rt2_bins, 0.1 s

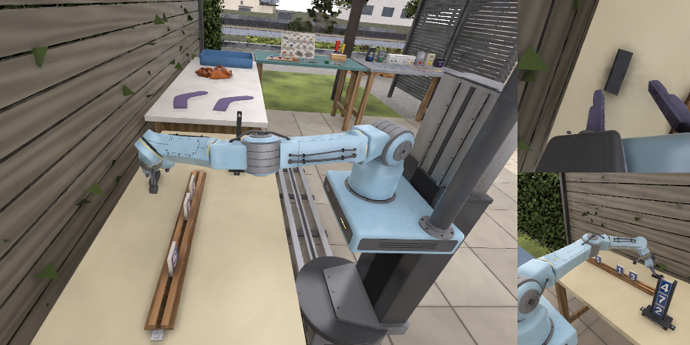R 817 -89 57, 32 -49 -81, -84 -54 -1, 58. Camera 513 711 596, -8 -84 -54, -100 5 8

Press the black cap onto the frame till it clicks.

0 128 128 127 128 128 128 49
